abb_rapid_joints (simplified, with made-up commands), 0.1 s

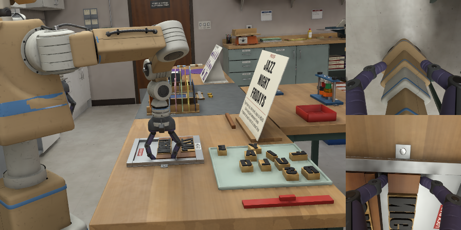R joints 95 22 -119 93 -62 2 25, 398 -212 20, 0 0 -100, -71 71 0, 51, tips 0 -33 146, 0 35 146. L joints 116 46 -122 132 -69 3 -53, 299 300 117, 0 1 -100, 71 -70 0, 56, tips 0 37 146, 0 -36 147. Torso joints 502. Base. Camera -396 -1092 467, 67 70 -25, 71 -70 -6
T_ROB_R: MoveAbsJ [94.6,22.2,-118.9,92.9,-62.0,1.7,25.3], v10, fine, tool0;
T_ROB_R: g_MoveTo 51.5;
T_ROB_R: Set_thumb [0.0,-33.2,145.6];
T_ROB_R: Set_index [0.0,34.9,146.4];
T_ROB_L: MoveAbsJ [116.3,46.2,-122.3,131.8,-68.9,3.5,-53.1], v10, fine, tool0;
T_ROB_L: g_MoveTo 55.8;
T_ROB_L: Set_thumb [0.0,36.6,145.8];
T_ROB_L: Set_index [0.0,-35.8,146.5];
Set_torso [502.0];
Set_base [0.0,0.0,0.0];

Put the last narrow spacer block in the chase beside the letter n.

T_ROB_R: MoveAbsJ [94.5,22.3,-118.9,92.8,-61.9,1.7,25.3], v10, fine, tool0;
T_ROB_R: g_MoveTo 56.5;
T_ROB_R: Set_thumb [0.0,-37.2,145.6];
T_ROB_R: Set_index [0.0,35.8,146.4];
T_ROB_L: g_MoveTo 56.0;
T_ROB_L: Set_thumb [0.0,36.5,146.2];
T_ROB_L: Set_index [0.0,-36.2,146.6];
